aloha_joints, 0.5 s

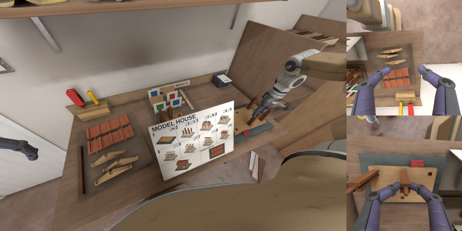R joints 106 72 -131 63 -69 18 -8, 309 -632 140, 0 4 -100, -1 100 4, 14, tips 0 -14 145, 0 17 146. L joints 147 42 -123 124 -75 38 76, 307 295 366, 0 0 -100, -1 100 0, 60, tips 0 38 146, 0 -38 147. Torso joints 629. Base. Head -21 50. Camera 86 -28 644, 60 -23 -77, -36 -93 0
[2.570, 0.727, -2.141, 2.163, -1.303, 0.664, 1.323, 0.47, 0.000, 0.038, 0.146, 0.000, -0.038, 0.147, 1.856, 1.256, -2.294, 1.101, -1.197, 0.319, -0.143, 0.11, 0.000, -0.014, 0.145, 0.000, 0.017, 0.146, 0.629, 0.000, 0.000, 0.000, -0.370, 0.873]

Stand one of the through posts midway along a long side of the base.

[2.573, 0.730, -2.141, 2.166, -1.304, 0.665, 1.323, 0.48, 0.000, 0.038, 0.147, 0.000, -0.038, 0.147, 1.929, 1.270, -2.285, 1.113, -1.279, 0.296, -0.165, 0.26, 0.000, -0.026, 0.145, 0.000, 0.027, 0.146, 0.629, 0.000, 0.000, 0.000, -0.370, 0.873]
